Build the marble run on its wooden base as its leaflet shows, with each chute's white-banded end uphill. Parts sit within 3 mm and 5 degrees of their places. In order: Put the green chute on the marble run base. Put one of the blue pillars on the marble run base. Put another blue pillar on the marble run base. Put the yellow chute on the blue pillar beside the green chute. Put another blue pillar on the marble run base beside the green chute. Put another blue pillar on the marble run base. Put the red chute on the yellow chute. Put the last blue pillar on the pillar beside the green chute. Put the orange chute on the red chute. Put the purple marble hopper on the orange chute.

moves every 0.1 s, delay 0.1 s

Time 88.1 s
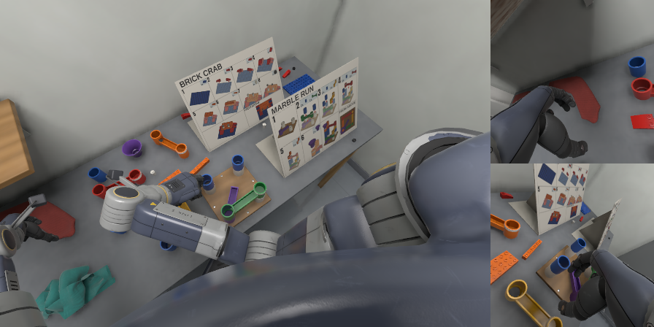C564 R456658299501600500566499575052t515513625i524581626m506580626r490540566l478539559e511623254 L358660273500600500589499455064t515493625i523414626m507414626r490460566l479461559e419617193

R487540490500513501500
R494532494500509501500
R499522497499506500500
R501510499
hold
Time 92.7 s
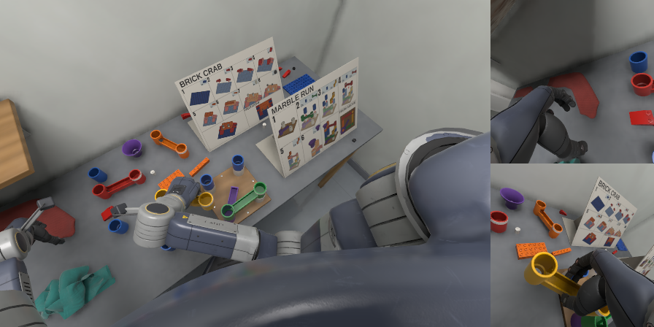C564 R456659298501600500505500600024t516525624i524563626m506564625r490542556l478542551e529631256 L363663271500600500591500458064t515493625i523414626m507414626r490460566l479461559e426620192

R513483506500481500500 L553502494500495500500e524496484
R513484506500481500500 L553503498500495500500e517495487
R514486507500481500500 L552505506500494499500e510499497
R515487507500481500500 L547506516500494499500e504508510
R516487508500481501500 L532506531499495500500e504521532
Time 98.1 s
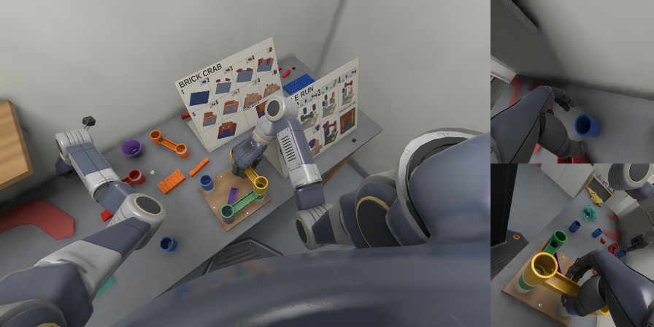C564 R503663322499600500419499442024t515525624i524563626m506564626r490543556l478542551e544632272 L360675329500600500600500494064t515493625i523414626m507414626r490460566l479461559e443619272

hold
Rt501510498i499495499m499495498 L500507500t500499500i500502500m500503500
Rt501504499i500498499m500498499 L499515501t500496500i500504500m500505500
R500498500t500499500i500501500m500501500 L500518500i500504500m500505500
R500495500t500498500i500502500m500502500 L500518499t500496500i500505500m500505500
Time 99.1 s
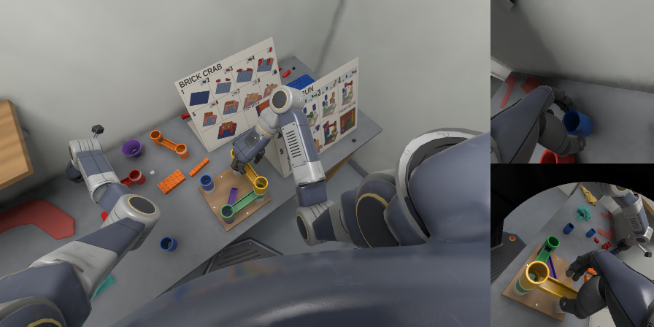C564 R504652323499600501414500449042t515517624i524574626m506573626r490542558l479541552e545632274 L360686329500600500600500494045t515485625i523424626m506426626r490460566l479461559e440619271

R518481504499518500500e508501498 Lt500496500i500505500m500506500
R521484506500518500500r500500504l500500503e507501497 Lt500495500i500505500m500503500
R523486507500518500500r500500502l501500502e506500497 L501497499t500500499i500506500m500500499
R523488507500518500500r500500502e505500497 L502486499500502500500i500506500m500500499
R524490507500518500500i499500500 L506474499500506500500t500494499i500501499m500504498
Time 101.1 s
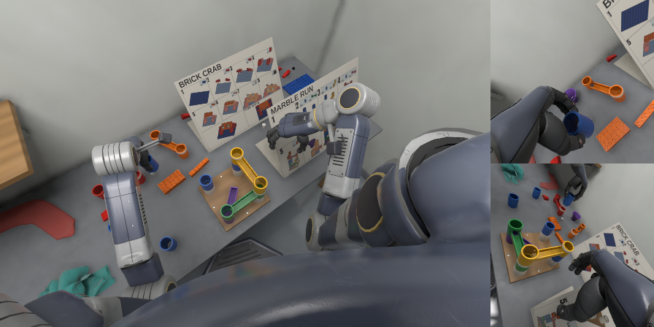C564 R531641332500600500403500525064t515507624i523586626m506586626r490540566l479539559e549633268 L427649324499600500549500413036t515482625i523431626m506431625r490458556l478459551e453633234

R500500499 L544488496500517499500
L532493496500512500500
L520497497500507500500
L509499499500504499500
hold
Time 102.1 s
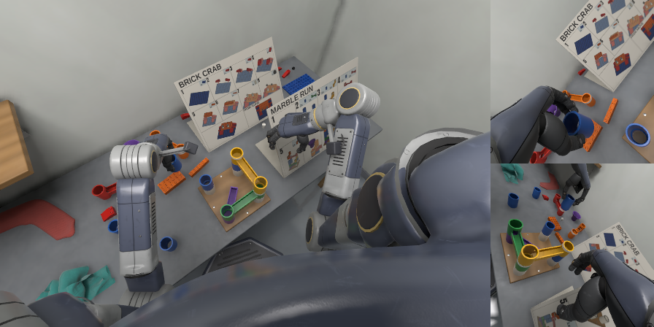C564 R531641332500600500403500525064t515507624i523586626m506586626r490540566l479539559e549633268 L445645323500600500527500404036t515482625i523431626m506431625r490457556l478458551e451633230

B485532458
Lt499487498 B481542445
B478548438
B478550436
B480547440
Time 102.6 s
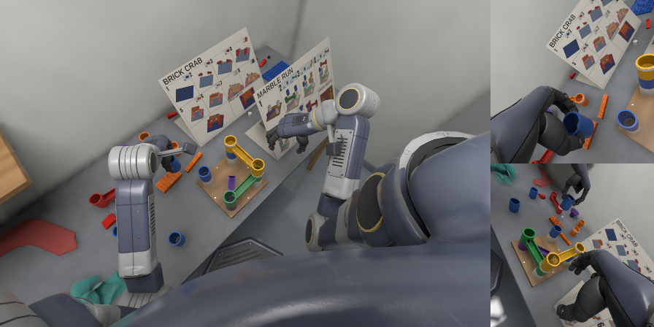C564 R531641332500600500403500525064t515507624i523586626m506586626r490540566l479539559e550633271 L444644323500600500527500404036t514482625i523431626m506431625r490457556l478458551e453633232

B483539449
B487528462
B493515479
hold
hold
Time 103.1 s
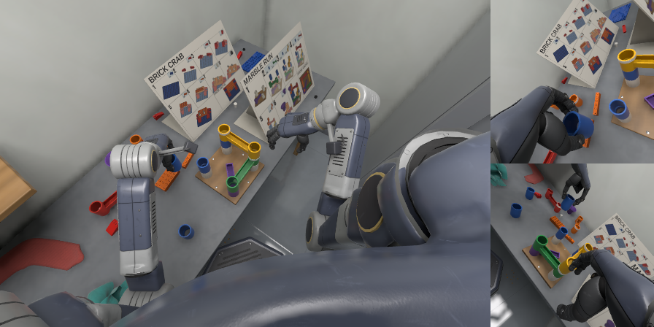C564 R532641333500600500403500525064t515507624i523586626m506586626r490540566l479539559e550633269 L445645324500600500527500404036t514482625i523431626m506431625r490457556l478458551e453633232

hold
hold
hold
hold
hold
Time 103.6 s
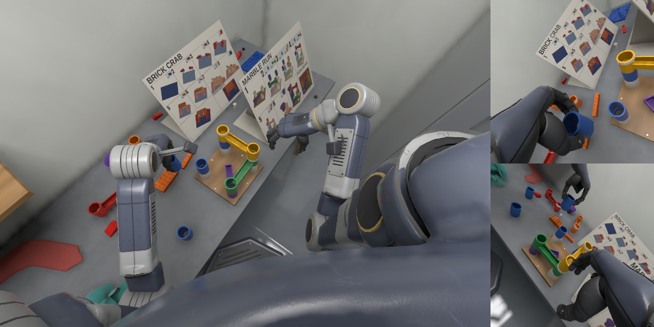C564 R531641332500600500403500525064t515507624i523586626m506586626r490540566l479539559e549633268 L445645323500600500527500404036t514482625i523431626m506431625r490457556l478458551e451633231

hold
hold
L513501497
L527503493
L541504490
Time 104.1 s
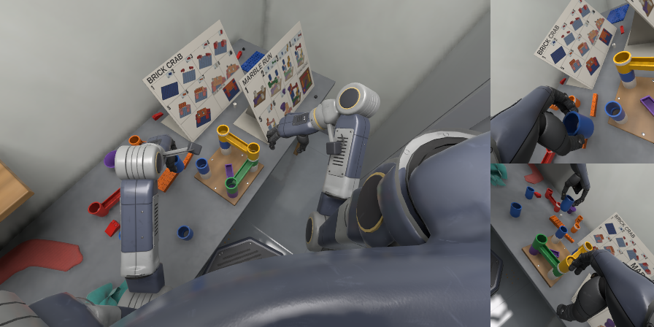C564 R531641332500600500403500525064t515507624i523586626m506586626r490540566l479539559e549633267 L449645322500600500527500404036t514482625i523431626m506431625r490457556l478458551e451633230

L551506489
L557508488
L558509488
L553509489t501487498m500508497
L545510490
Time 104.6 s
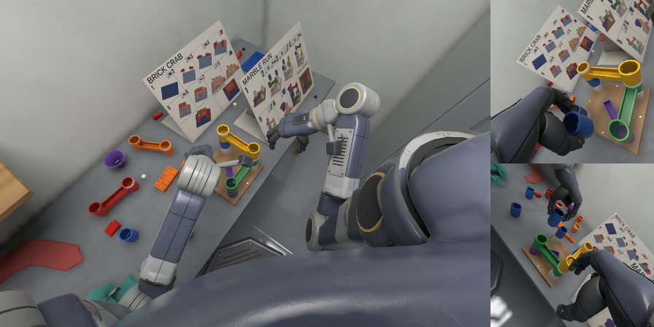C564 R531641332500600500403500525064t515507624i523586626m506586626r490540566l479539559e549633268 L477649317500600500527500404036t514482625i523431626m506431625r490457556l478458551e450633229

L530511493
L516512496
L506508498
hold
hold
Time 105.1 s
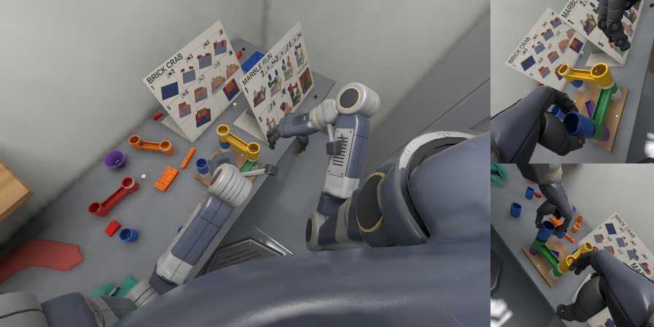C564 R531641332500600500403500525064t515507624i523586626m506586626r490540566l479539559e549633268 L489655314500600500527500404036t514482625i523431626m506431625r490457556l478458551e451633231

L499499499500499500500
hold
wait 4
L499500498
hold
hold
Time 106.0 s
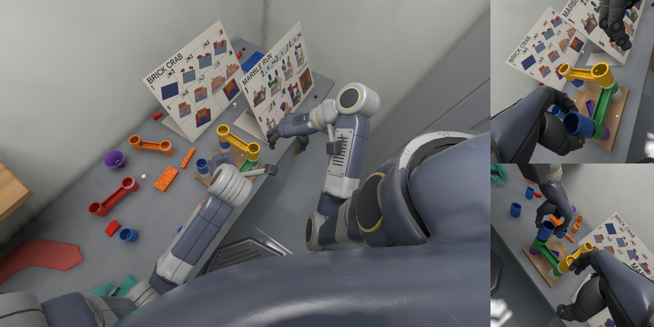C564 R531641332500600500403500525064t515507624i523586626m506586626r490540566l479539559e549633268 L489655314500600500528500404036t514482625i523431626m506431625r490457556l478458551e451633231

L499499499
hold
L500501500500500502500
L501502501501500505500
L501502501501500505500
L501503500501500503500
hold
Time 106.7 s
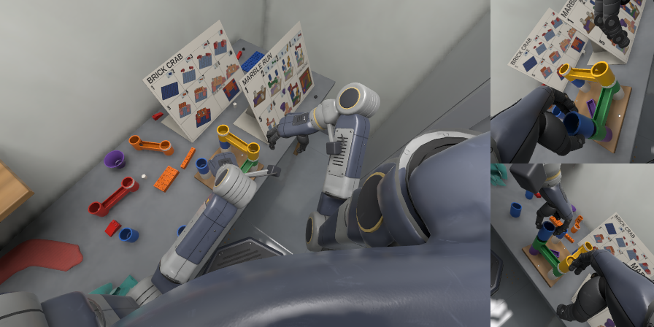C564 R531641332500600500403500525064t515507624i523586626m506586626r490540566l479539559e549633268 L489655315495600501528502404036t514482625i523431626m506431625r490457556l478458551e452633232

hold
hold
L499500499
L500501499
L500503498
L500505498
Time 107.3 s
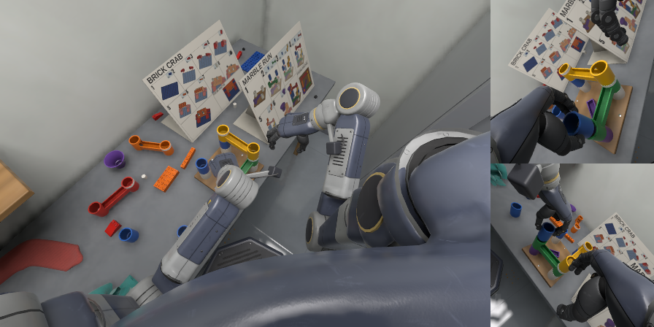C564 R531641332500600500403500525064t515507624i523586626m506586626r490540566l479539559e549633268 L489656315494600501528503404036t514482625i523431626m506431625r490457556l478458551e452633232

L500505499
L499504499
L499504499
L500504499
L500502499
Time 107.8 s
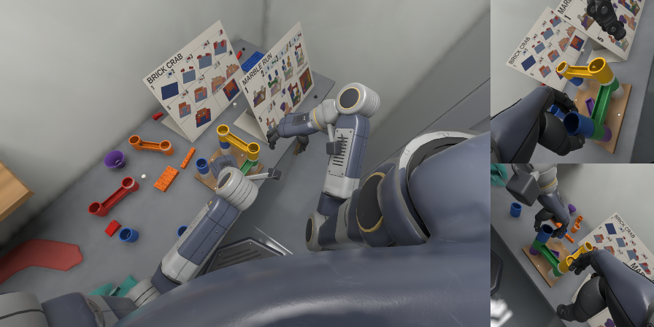C564 R531641332500600500403500525064t515507624i523586626m506586626r490540566l479539559e549633268 L489659315494600501528503404036t514482625i523431626m506431625r490457556l478458551e451633231

hold
hold
Lt501494499i500503499m500504498
Lt501500500i500501500m500501500
L500498499t500501500i500498500m500498500
L500496499t499502500i500497500m500497500
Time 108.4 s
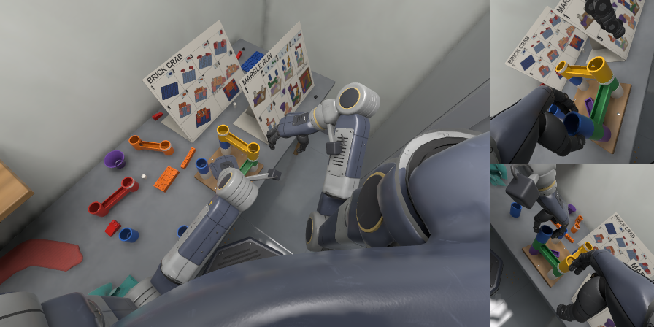C564 R531641332500600500403500525064t515507624i523586626m506586626r490540566l479539559e549633268 L489660315494600501528503404038t515484625i524431626m506431625r490457556l478458551e451633231

L499486499t499503500i500496500m500496500
L495477497t500507500i500490500m500491500r500501502l500501501
L476481491500497500500t500508500i500487500m500488500r501504503l501502505
R498498498 L455490485500495499500t501504500i500490500r500501505l500501504
R491492493 L444496482500494499500r500501504l501502504
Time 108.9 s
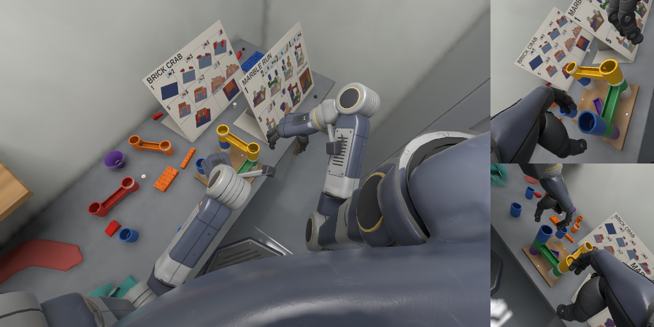C564 R531641332500600500403500525064t515507624i523586626m506586626r490540566l479539559e548633268 L482652313494600501531503405058t514491625i524418626m506419625r490460558l478460554e450633230

R481488486 L442499481500494499500r500499505l501501504
R468491477 L443501481500493499500l501501504
R457497470 L444502481500493499500r500499503e475492468
R452502467 L444503482500494499500r500500502e477489467
R451506466 L444504482500494499500e482487467
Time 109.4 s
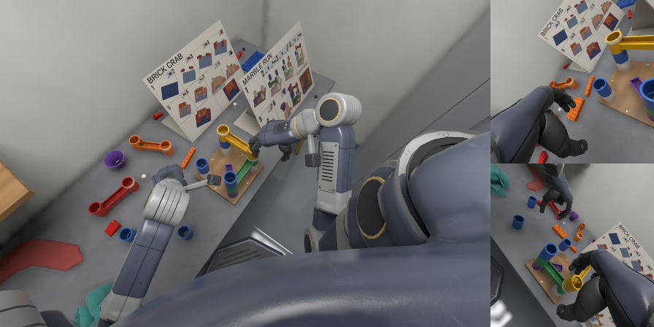C564 R516638321500600500403500525064t515507624i523586626m506586626r490540566l479539559e547633261 L451652303496600500542502409060t515491625i524416626m506416625r490459564l479461559e436631213

R451509466 L443505482500493499500r500501501e489486467
R452511466 L444505482500493499500r500501501e494487469
R453513467 L445506482500494499500e497487473
R453514468 L446508482500494499500e499488477
R453516468 L451510484500494500500e501491482
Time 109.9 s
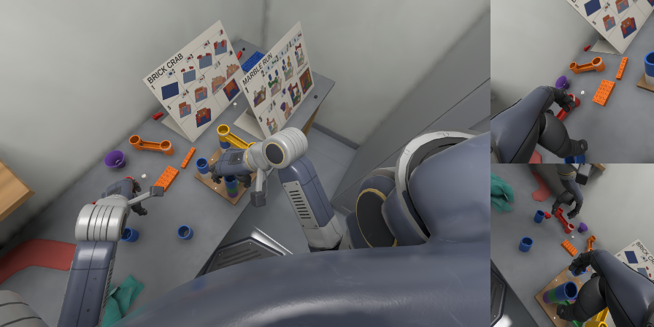C564 R489644303501600500403501525064t515507624i523586626m506586626r490540566l479539559e551631246 L420655294499600500553500415060t515491625i524416626m506416625r490460566l479461559e430623196

R453518468500499501500 L458512486500495500500e501493488
R454521468 L473514491500496500500
R456524469 L486513495500497500500
R458529471 L496508498
R461533474 L500502499
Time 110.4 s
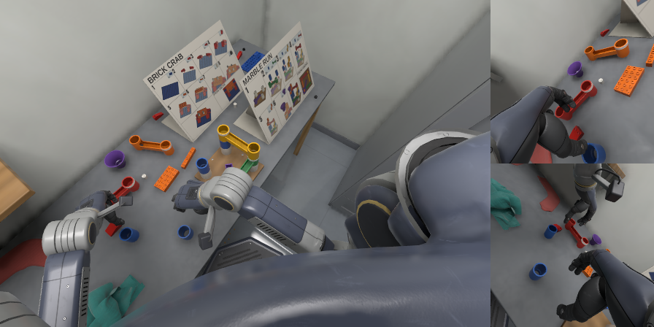C564 R463656286500600500403500524064t515507624i523586626m506586626r490540566l479539559e555632250 L404662288500600500559499419060t515491625i524416626m506416625r490460566l479461559e431620190

R469536480
R479537486
R489532493
R496523498
R500512500
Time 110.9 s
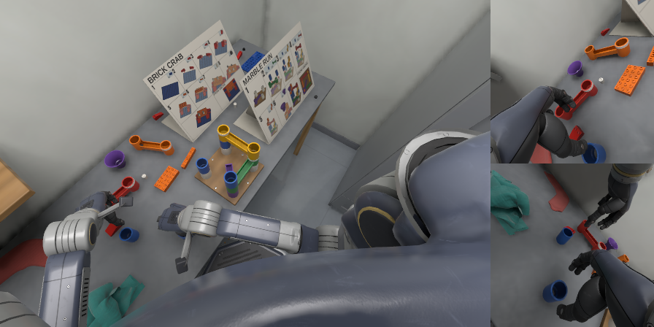C564 R451674277500600500403500524064t515507624i523586626m506586626r490540566l479539559e552633260 L404663288500600500559500419060t515491625i524416626m506416625r490460566l479461559e431620190

hold
hold
hold
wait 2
R501499501 L502499500
R502499501
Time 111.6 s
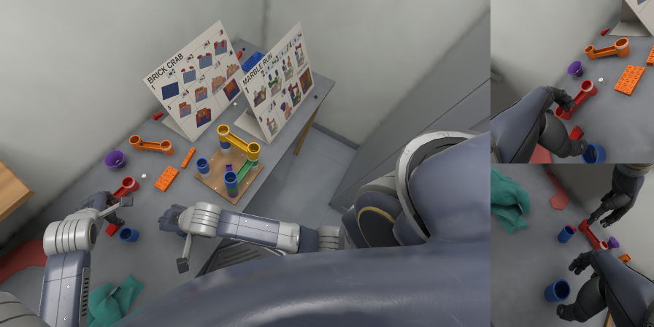C564 R450676277500600500403500524064t515507624i523586626m506586626r490540566l479539559e553633259 L404663288500600500559500419060t515491625i524416626m506416625r490460566l479461559e431620190

hold
hold
hold
R500507499t500505500i500496500m500495500
R499515499
R500519499t500505500m500495500 L501500500
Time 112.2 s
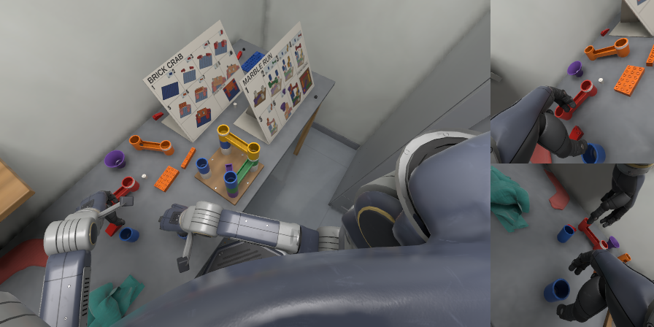C564 R450677278500600500403500524063t515508624i523585626m506585626r490540566l479539559e553633259 L404663289500600500559500419060t515491625i524416626m506416625r490460566l479461559e431620190

R501519499t500504500i500496500m500494500
R501516499t500504500i500496500m500494500
R501511499t500504500i500495500m500494500
R501505499t500504500i500495500m500494500
Rt500504500i500494500m500494500
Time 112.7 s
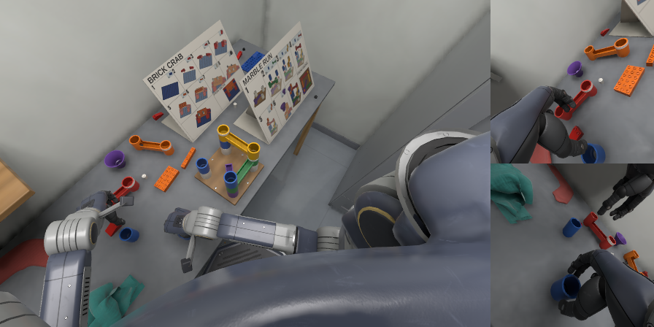C564 R450686277500600500403500524047t515515624i523578626m506576626r490540566l479539559e553633259 L404663289500600500559500419060t515491625i524416626m506416625r490460566l479461559e431620190

R501500500t500504500i500494500m500494500
Rt500504500i500494500m500494500
Rt500499500i500494500m500499500
R501498500i500496500m500500499 L501499500500499500500
R501486500t500506499i500498499m500496498 L500500503500494500500
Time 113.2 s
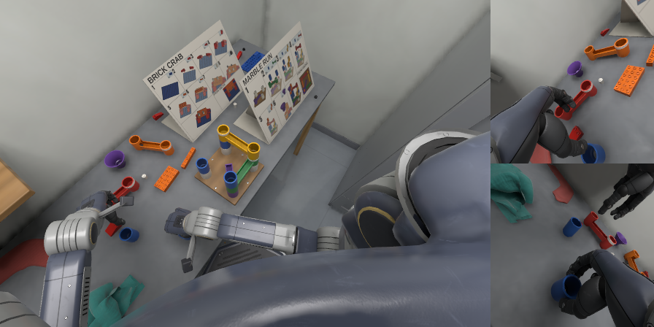C564 R450686277500600500403500524038t515517625i523570626m506570626r490540566l479539559e553633259 L404663289500600500559500419060t515491625i524416626m506416625r490460566l479461559e431620190

R501472502500502500500t501513498i500497499m500494498r500500498l500500498 L499501507500488500500
R503458509500504500500t501510499i500498499m500496499r500500497 L497502512500482500500
R505449519500505500500t500510499i500497499m500496499l501500497 L496502516500477500500
R508452533500506500500t500510499i499496499m500495499r500500497 L496503518500474501500
R511461544500506500500t500511498i499495499m500494498r500500497l501501498 L495503518500473501500
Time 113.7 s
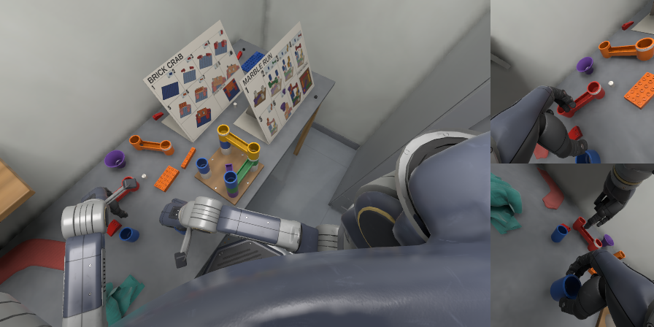C564 R451669282500600500404500529037t515518624i524570626m506569625r490540563l479539557e552633261 L402664294501600500578499438060t515491625i524416626m506416625r490460566l479461559e438627202

R513472552500506500500t501512498m500493498l500501498 L495503518500473500500
R513481556500507500500r500500497l500500498 L495503517500473500500
R514487558500507500500i500494499l500500498 L495503517500473501500
R514492558500506499500r500501497l500501498e497496528 L495504517500474501500
R513495554500506499500t500512498i499494499l500501498e498495529 L495504517500474500500
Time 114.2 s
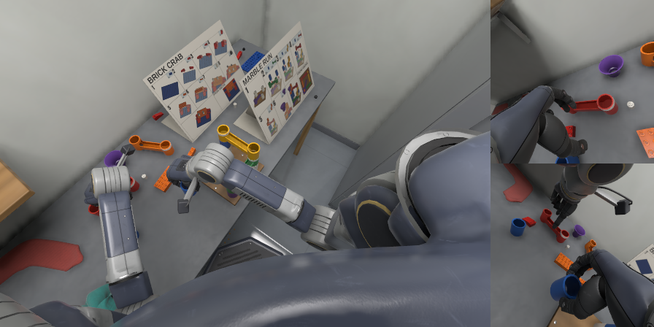C564 R457655310499600500409500541036t516518624i524570625m507569625r490540559l479540554e548632271 L399666304500600500599500485060t515491625i524416626m506416625r490460566l479461559e450633226

R512497548501505500500l500501498 L496504517500473500500
R509500534501504500500r499501499 L496504516500473500500e517487552
R505502520 L495505516500474500500
R502502508 L495506516500474501500
Rr500501499 L495506515500474501500
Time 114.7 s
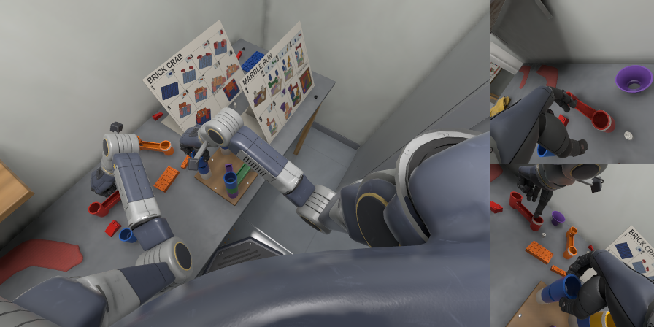C564 R462654332500600500412500548036t515518624i524570626m507569625r490542557l478542551e547630282 L396669313501600500594499535060t515491625i524416626m506416625r490460566l479461559e459628253

L496506514500476500500
L496507512500479500500
L498508506500485500500
L500508502500491500500
L500505499
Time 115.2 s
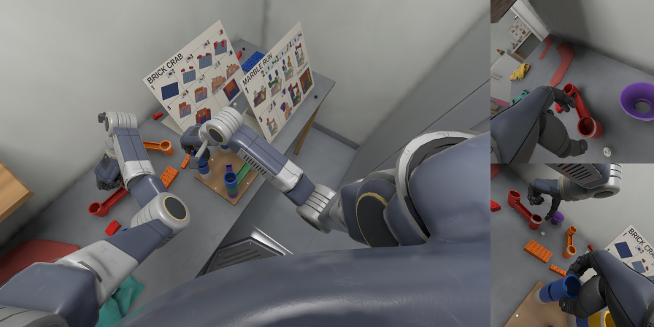C564 R463655333500600500412500548036t515518624i524570626m507569625r490543556l478542551e547630282 L394673320500600500572500570060t515491625i524416626m506416625r490460566l479461559e456618273

L500501499501499500500
hold
hold
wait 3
R500499499 L500500498
hold
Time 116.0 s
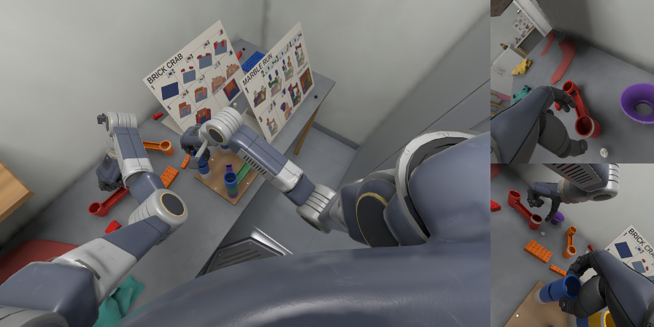C564 R463655333500600500412500548036t515518624i524570626m507569625r490543556l478542551e547630282 L394674320500600500569500572060t515491625i524416626m506416625r490460566l479461559e455617274

hold
R500500499
hold
R500500499501500501500
R499502498503500501500
R499503498504500500500 L500499499
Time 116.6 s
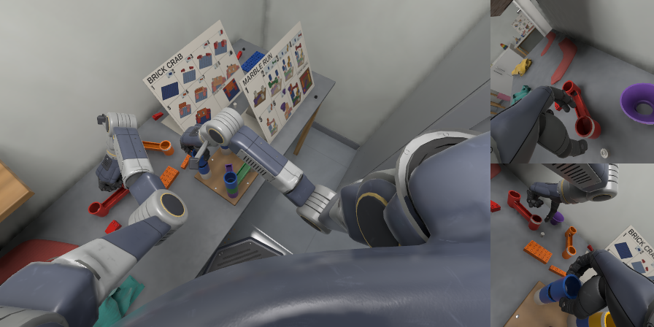C564 R462655333500600501412499548036t515518624i524570626m507569625r490543556l478542551e547630281 L394674320500600500569500572060t515491625i524416626m506416625r490460566l479461559e455617273

R499504498
R500504499
R500505499
R501505499
R501505499
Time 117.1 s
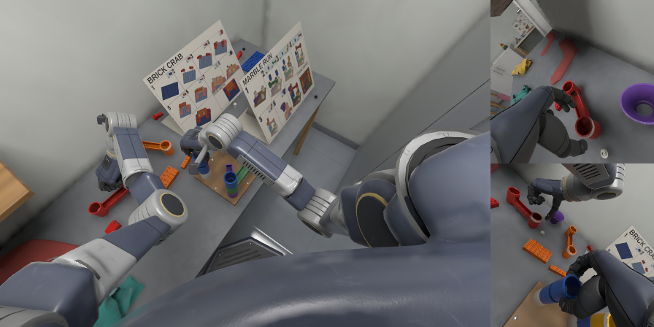C564 R462657333500600504412498548036t515518624i524570626m507569625r490543556l478542551e547631279 L393674320500600500569500572060t515491625i524416626m506416625r490460566l479461559e455617274

R501505499
R500505499
R500504499
hold
hold
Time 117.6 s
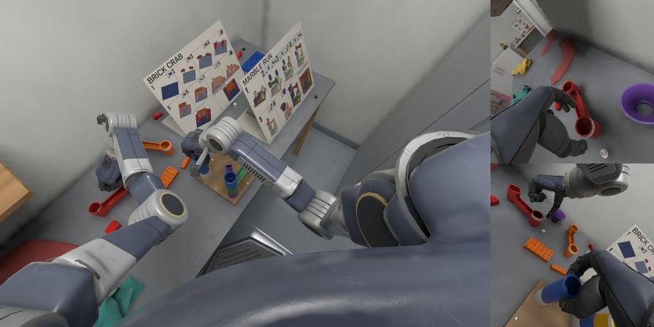C564 R462660333500600504412498548036t515518624i524570626m507569625r490543556l478542551e547631278 L393674320500600500569500572060t515491625i524416626m506416625r490460566l479461559e455617274

R501499499t501509499i500496499m499494498 L501506499t500496500i500504500m500504500
Rt500503500i500499500m500498500 L501512499m500505500
R500499500t500499500i500501500m500501500 L500516499t500496500i500505500m500505500
R500496500t500498500i500502500m500502500 L500517499t500496500i500505500m500505500
R500486499t500497500i500503500m500503500 L500514499t500496500i500505500m500505500
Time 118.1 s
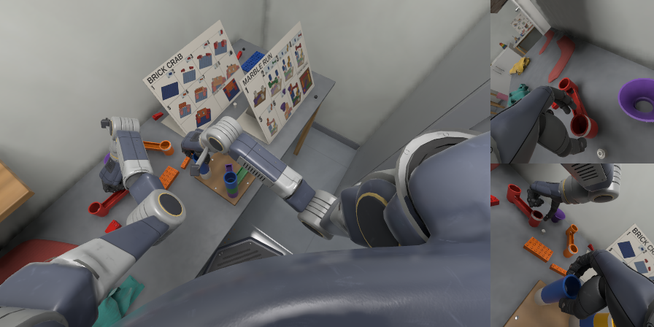C564 R462660333500600504412498548039t515517625i524571626m506570626r490543556l478542551e547631278 L393680320500600500569500572051t515487625i524420626m506421625r490460566l479461559e454617274

R504476500500502500500t500496500i500504500m500504500 L500509499t500496500i500505500m500505500
R520472504500508500500t500495500i500509500m500509500r500500503l500500503 L501504499t500496500i500505500m500505500
R537473509499515500500t500498500i500507500r500499504l500499503 Lt500496500i500506500m500505500
R549481513499518500500r500498507l501498506 Lt499495500i500506500m500505500
R555489514499518500500t500501500 Lt499500500i500506500m501500500
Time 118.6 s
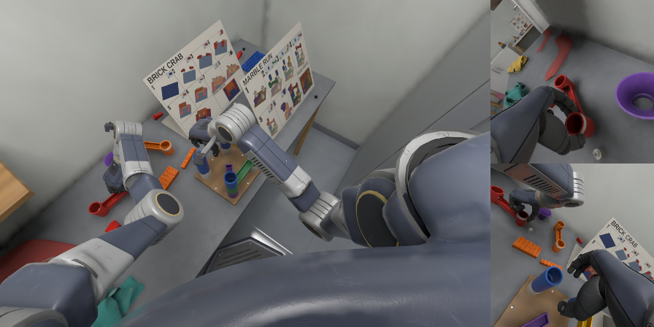C564 R473647336500600503421498561053t515512625i524580626m506579626r490542559l478541554e548631277 L394684320500600500569500572039t515482625i524429626m506428625r490460566l479461559e453617274

R557494514499519500500r500501503l500500503 Lt500497499i500502499m500501499
R557497515499519500500r500500502l500500502 L500498499t501491499i500502499m500503499r500500499l500499499
R557500515499518499500r500500502 L500490499500503500500t501487498i499503499m500505499r500500497l501500497
R557502515500518499500 L501481499500508500500t501490498m500504499l501500497
R556505514500518500500r500499501l500500501 L503475499500516500500i499505499m500505499r500500497l501500497
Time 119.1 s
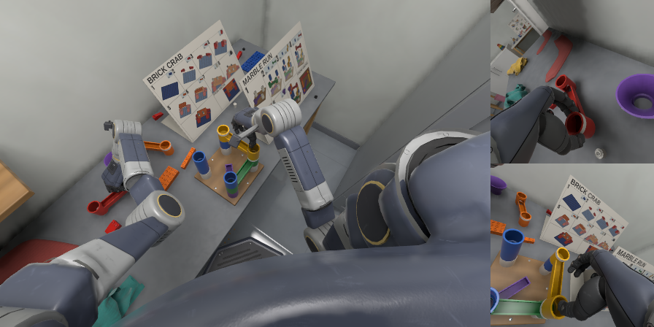C564 R504645344501600502446499584053t515513625i524580626m506580626r490541565l478540559e550633264 L394681320500600500572500570036t515481624i524429626m507429625r490460564l479461557e454618273

R556508514499519500500 L505472500500523500500i499506499r500500497l500500497
R555512514499519500500 L508471500500526501500t501490498i499507498m500506498r500500497
R552517514500518500500 L511473501500527500500t501488499m500507498r500500497l500499498e510512476
R543523511500516500500 L514475502500528500500r500500497l500499498
R532527508500514500500 L516476502500527500500t501487498
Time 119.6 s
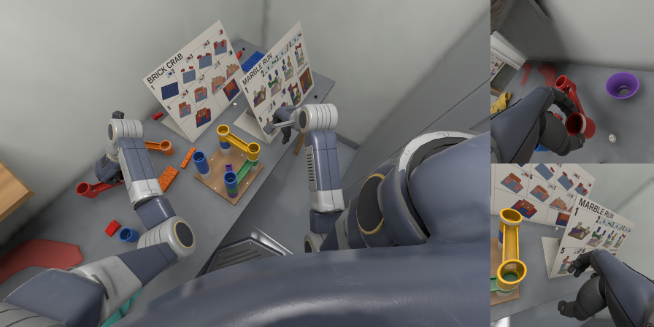C564 R533652353500600500478500598053t515513625i524580626m506580626r490540566l478540559e548633258 L398666321500600500595500531036t515481624i523430625m507429625r490460559l479460553e459624261

R518525504500510500500 L518477503500527500500r500499498l500499498
R506519500500506499500 L519478503500527500500
R501510499501503499500 L521480503500527500500
R499503499 L522481502500527500500r499499499l500499499
R500500499500500500500 L523482503500527500500
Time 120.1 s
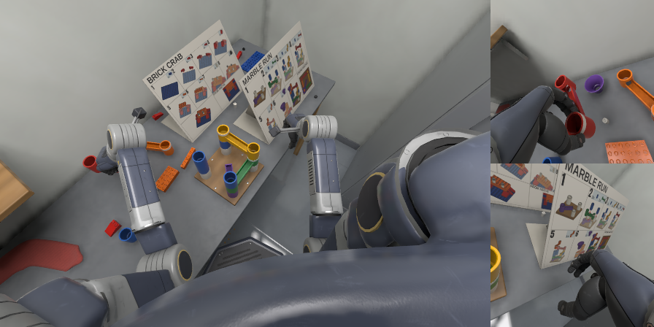C564 R540662355500600500492500600053t515513625i524580626m506580626r490540566l478540559e546633254 L408654323500600500598500480036t516481624i523430625m507429625r491459557l479459551e459629248

L523483503500527500500
L524485504500528500500r500498499
L524485504500527500500
L525486503500527500500
L526486503500527500500
